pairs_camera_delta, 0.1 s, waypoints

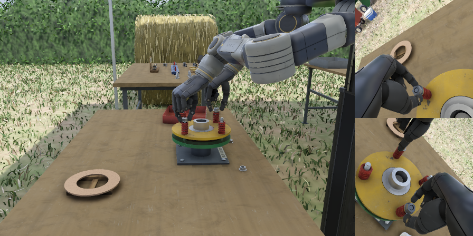R 139 -38 1087, 1 96 27, -96 8 -27, 14, tips 15 26 125, 15 68 126, 7 43 74, -10 40 66, -21 39 60. L 23 -2 969, 0 96 29, 96 -8 26, 5, tips 14 -32 124, 15 -61 126, 7 -44 70, -9 -41 62, -21 -40 55. Base. Camera 424, -1 -96 -28

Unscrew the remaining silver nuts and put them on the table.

R: position x=+0 y=+1 z=+0 rotation rx=+0.6 ry=+10.7 rz=+3.6 thumb thumb_x=+0 thumb_y=+0 thumb_z=+0 index index_x=+0 index_y=+0 index_z=+0 middle middle_x=+0 middle_y=+0 middle_z=+0 ring ring_x=+0 ring_y=+0 ring_z=+0 little little_x=+0 little_y=+0 little_z=-1 | L: position x=+0 y=+1 z=+1 rotation rx=-0.6 ry=-28.6 rz=-8.4 grip=-5 thumb thumb_x=+3 thumb_y=-6 thumb_z=-1 index index_x=+1 index_y=+7 index_z=-2 middle middle_x=+0 middle_y=+0 middle_z=+0 ring ring_x=+0 ring_y=+0 ring_z=+0 little little_x=+0 little_y=+1 little_z=+0 | base forward=+0 left=+0 turn_left=+0.0
